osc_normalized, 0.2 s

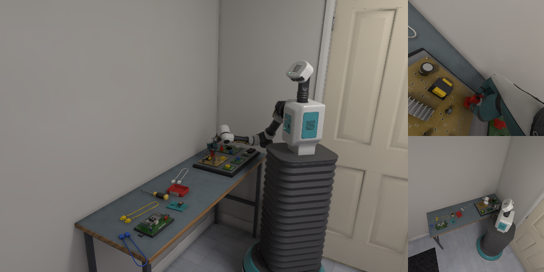R 413 -494 72, -13 -15 -98, 72 -69 1, 1, tips 14 36 123, 16 61 125, 7 43 66, -10 41 61, -22 39 56. Base. Camera 861 1559 888, -17 -93 -31, -98 18 1

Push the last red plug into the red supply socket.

[0.015, -0.021, 0.077, 0.087, -0.084, 0.027, 0.83, 0.003, -0.006, 0.007, -0.006, 0.006, 0.002, -0.004, 0.005, 0.019, 0.002, 0.006, 0.005, 0.000, 0.000, 0.000, 0.000, 0.000, 0.000]
